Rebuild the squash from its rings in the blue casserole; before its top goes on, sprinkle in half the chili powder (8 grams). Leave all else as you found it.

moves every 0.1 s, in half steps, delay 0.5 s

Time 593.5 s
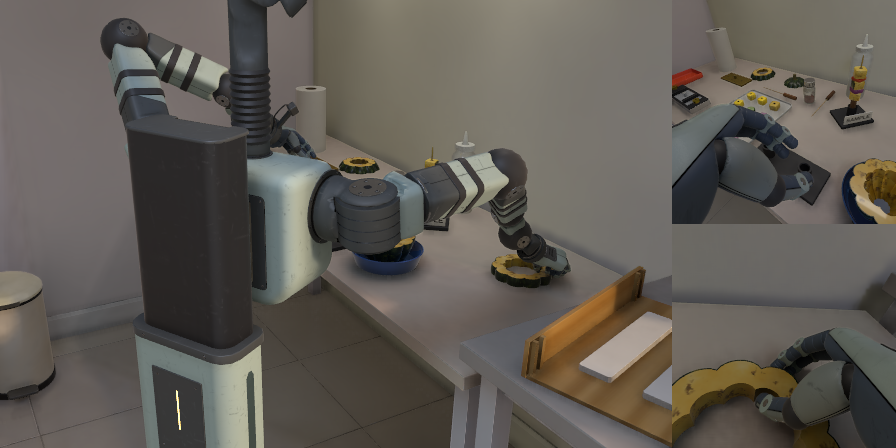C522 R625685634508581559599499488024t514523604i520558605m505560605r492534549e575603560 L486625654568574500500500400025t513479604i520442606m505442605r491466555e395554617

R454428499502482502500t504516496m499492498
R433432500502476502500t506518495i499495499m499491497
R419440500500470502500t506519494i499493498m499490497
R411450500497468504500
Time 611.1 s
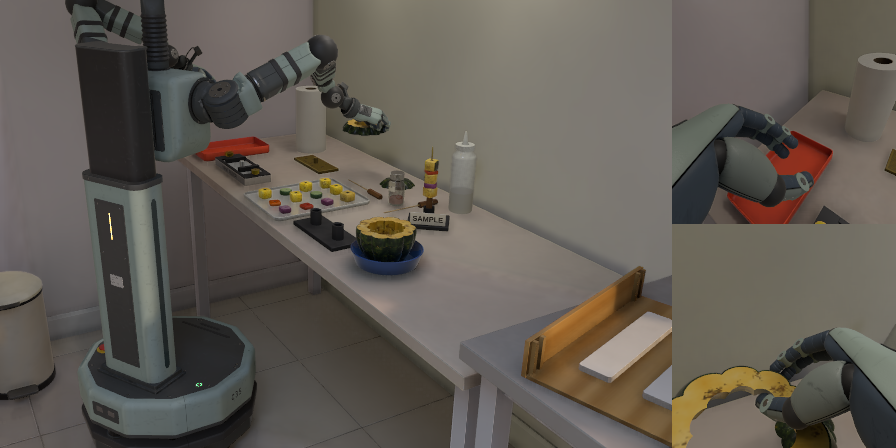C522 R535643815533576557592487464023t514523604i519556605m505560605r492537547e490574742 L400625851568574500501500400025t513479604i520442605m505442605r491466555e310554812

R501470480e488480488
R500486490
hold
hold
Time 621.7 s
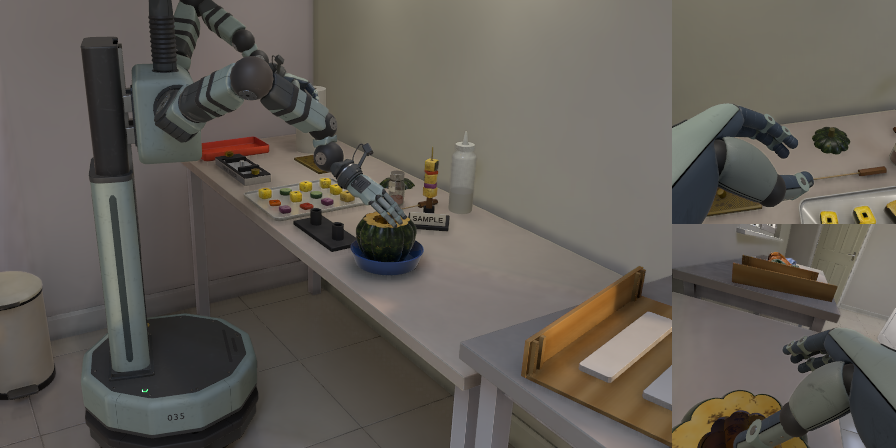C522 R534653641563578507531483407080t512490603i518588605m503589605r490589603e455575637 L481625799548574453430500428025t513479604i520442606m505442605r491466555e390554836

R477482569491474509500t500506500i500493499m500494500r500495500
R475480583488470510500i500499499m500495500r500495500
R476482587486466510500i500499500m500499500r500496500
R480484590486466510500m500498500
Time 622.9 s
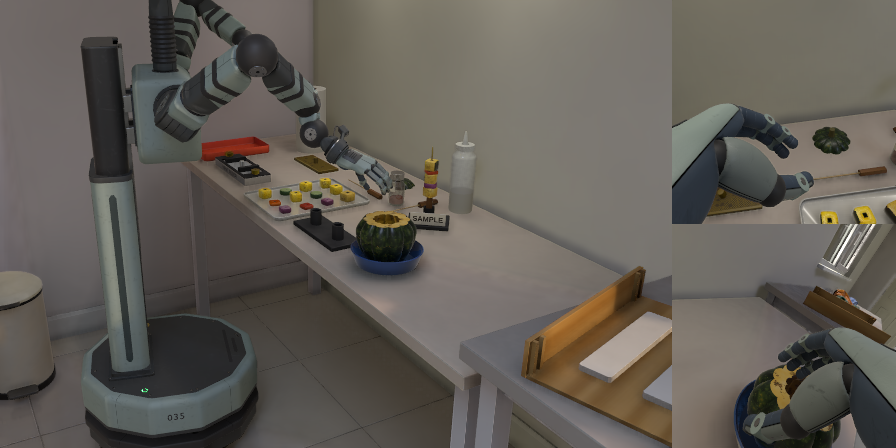C522 R526647675546587516571475434060t512503604i518576605m503576605r490576602e457565650 L481625799548574453430500428025t513479604i520442606m505442605r491466555e390554835

R512498593488466510500
R514500593488466510500e519510549
R519504590486466510500e520516552
R525508589486466510500e521520558
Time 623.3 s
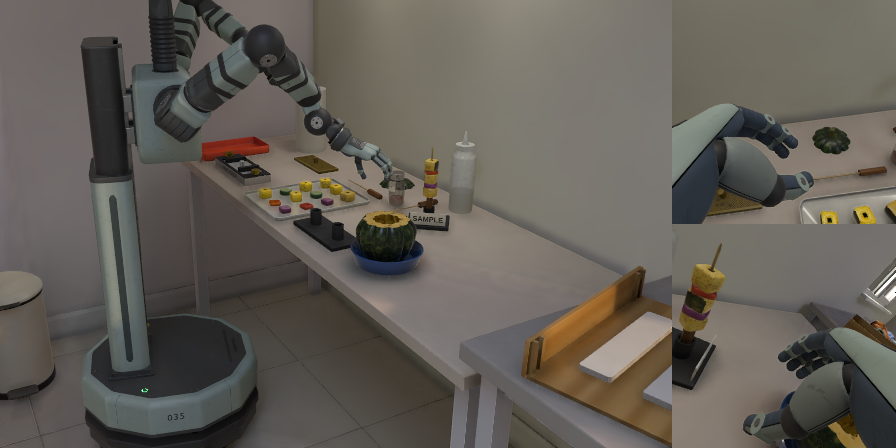C522 R527647699532593517589477460060t512503604i518576605m503576605r490576602e461561664 L481625799548574453430500428025t513479604i520442606m505442605r491466555e390554835

R529510587488468510500
R531512586488468510500
R536516582488466510500
R540518579488466510500
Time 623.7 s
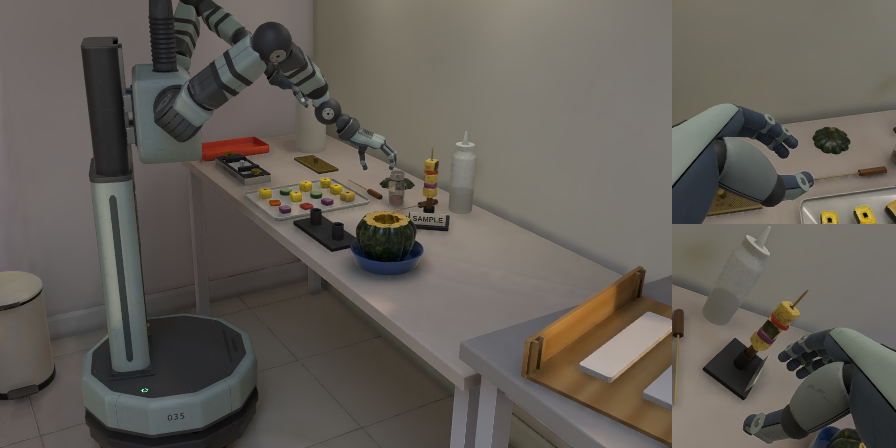C522 R530647720520597514597482486060t512503604i518576605m503576605r490576602e465563676 L481625799548574453430500428025t513479604i520442606m505442605r491466555e390554835

R541518573489470508500
R532512556491478507500
R519506535495486503500
R508502515500492502500
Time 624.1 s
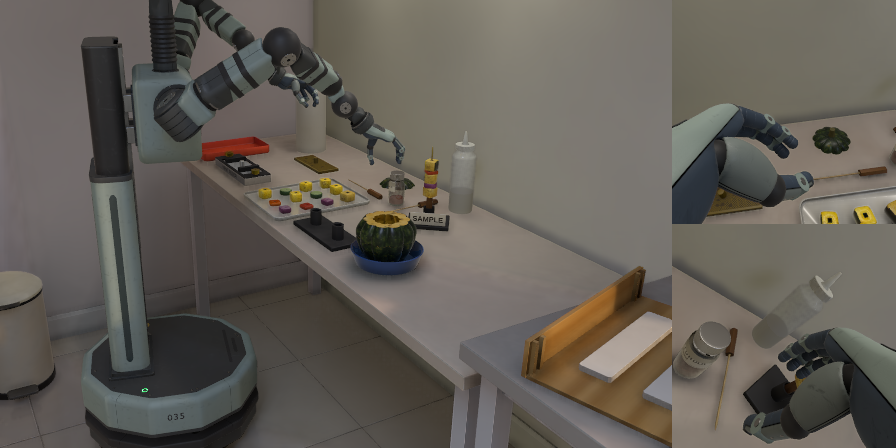C522 R537650740509599507599490513060t512503604i518576605m503576605r490576602e469569690 L481625799548574453430500428025t513479604i520442606m505442605r491466555e390554835

R502500502
hold
hold
hold
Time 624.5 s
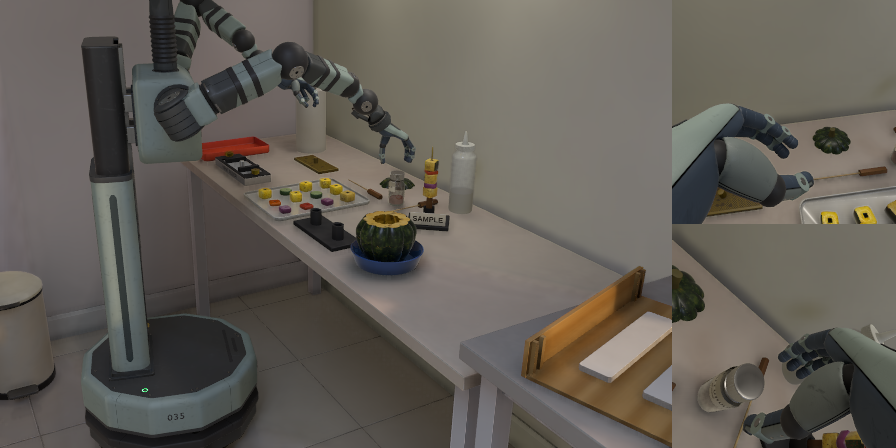C522 R544654753501600500595499532060t512503604i518576605m503576605r490576602e471577702 L481625800548574453430500428025t513479604i520442606m505442605r491466555e390554835

hold
R499498496
R499498494
hold
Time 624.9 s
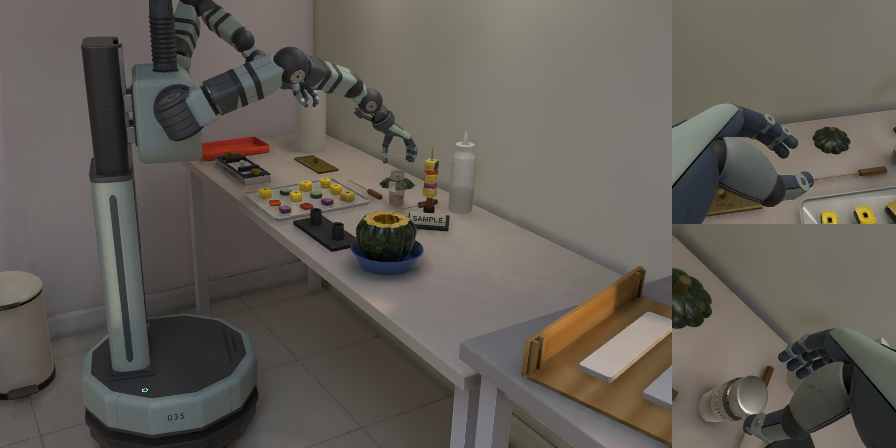C522 R546654755500600500593500536060t512503604i518576605m503576605r490576602e471580704 L481625799548574453430500428025t513479604i520442606m505442605r491466555e389554836

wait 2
R498506498
R498516498
R498528498
R498534500
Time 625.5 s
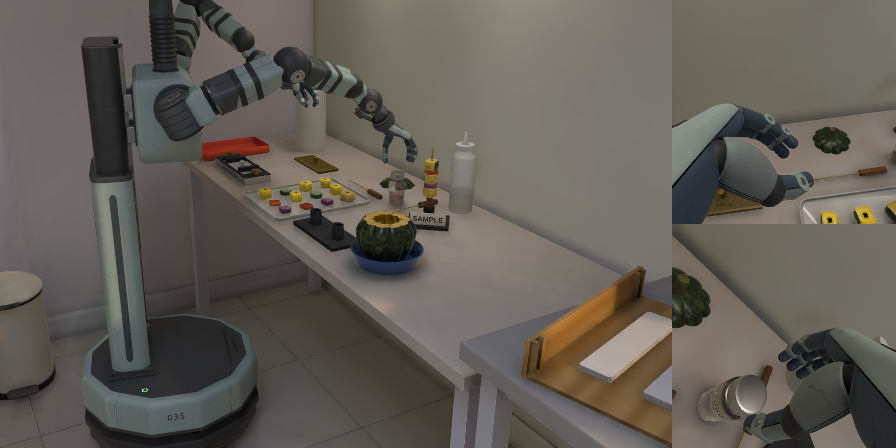C522 R546654755500600500593500535060t512503604i518576605m503576605r490576602e471580703 L481625799548574453430500428025t513479604i520442606m505442605r491466555e389554836

R498534500
R496528499t500503500i500498500m500498500r500498500
R496522497t500502500i500499500m500499500r500496500
R498516498t500508500i500496500m500498500
R498508498t500502500i500498500r500499500
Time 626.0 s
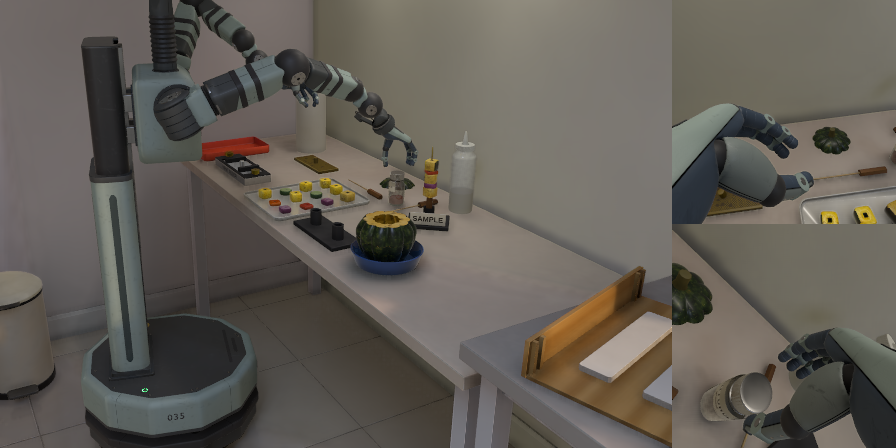C522 R546659755500600500594500535060t512503604i518576605m503576605r490576602e472583704 L481625799548574453430500428025t513479604i520442606m505442605r491466555e389554836

Rt500503500i500498500r500499500
Rt500498500i500499500m500497500
Rt500502500i500498500m500498500r500498500
Rt500505500i500495500m500495500r500495500
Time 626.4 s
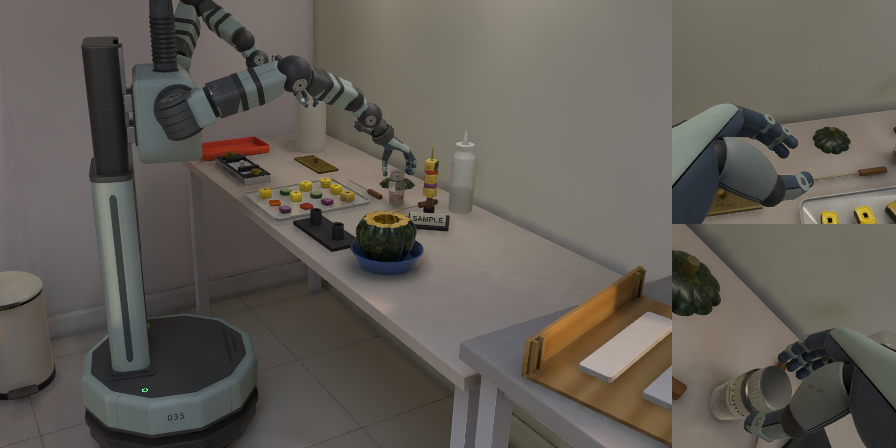C522 R546665755500600500594500535057t512505604i518575605m503575605r490574602e473586705 L481625799548574453430500428025t513479604i520442606m505442605r491466555e389554836

Ri500495500m500495500
Rt500504500i500495500m500495500r500495500
Rt500504500i500495500m500495500r500495500
Rt500504500i500495500m500495500r500495500
Ri500495500m500495500r500495500
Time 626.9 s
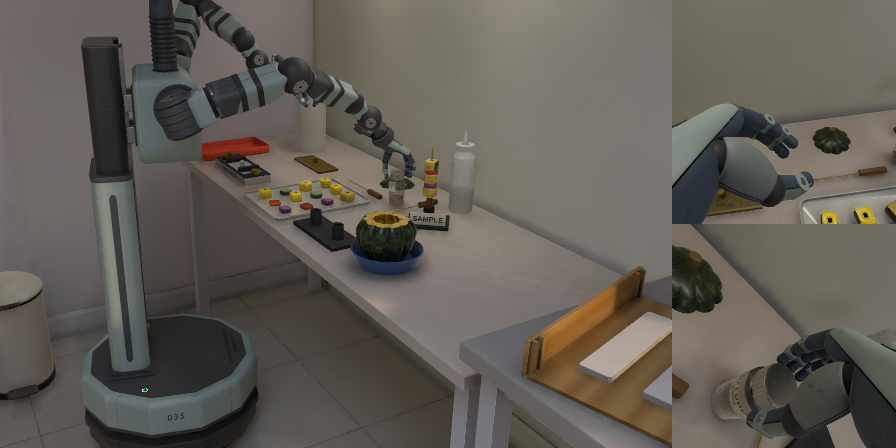C522 R546666755500600500593500535050t512509604i518571605m504572605r490572602e473586705 L481625799548574453430500428025t513479604i520442605m505442605r491466555e389554835

Rt500499500i500501500m500495500r500495500
Rt500504500i500498500m500499500
Rt501513498i500494499m500499499
Rt502520496i500489498m500497499
